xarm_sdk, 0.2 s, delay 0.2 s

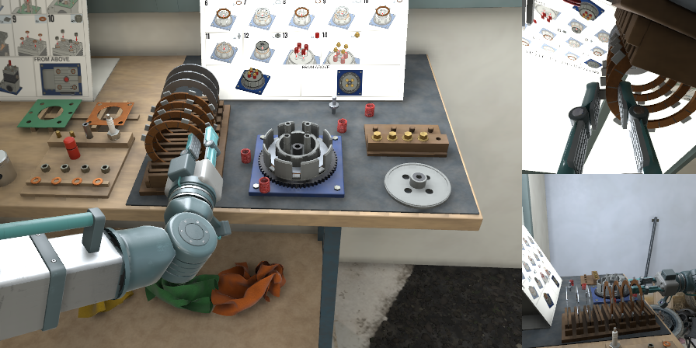R 620 -351 88, 100 6 0, -6 92 -38, 20. Base. Camera -12 -528 581, 74 10 -66, 9 -99 -5
arm.set_servo_cartesian([619.6, -351.5, 87.8, -90.4, 67.5, -86.7])
arm.set_gripper_position(173)
base.move(0.0, 0.0, 0.0)

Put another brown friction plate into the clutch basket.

arm.set_servo_cartesian([619.6, -351.4, 105.8, -90.4, 67.5, -86.7])
arm.set_gripper_position(0)
base.move(-0.1, 0.0, 0.0)
